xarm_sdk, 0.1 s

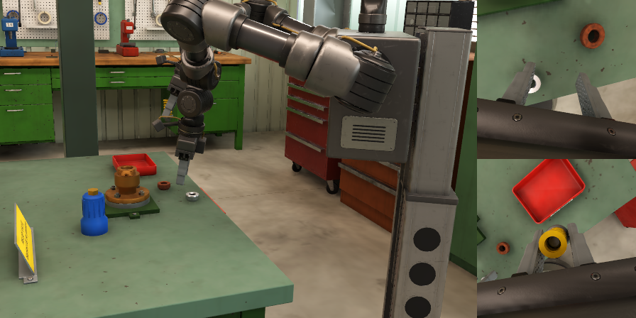R 615 -197 182, 39 5 -92, 12 -99 0, 31. L 507 21 59, 19 -10 -98, 13 -98 13, 56. Base. Camera 124 1381 499, 16 -95 -27, -98 -18 3
right.set_servo_cartesian([614.7, -196.6, 181.8, -179.8, -23.3, 6.8])
right.set_gripper_position(237)
left.set_servo_cartesian([507.0, 21.2, 58.7, 172.6, -9.9, 8.7])
left.set_gripper_position(429)
base.move(0.0, 0.0, 0.0)

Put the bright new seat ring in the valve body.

right.set_servo_cartesian([614.5, -196.7, 182.4, -179.8, -23.3, 6.8])
right.set_gripper_position(3)
left.set_servo_cartesian([498.0, 26.3, 60.5, 173.7, -12.3, -1.6])
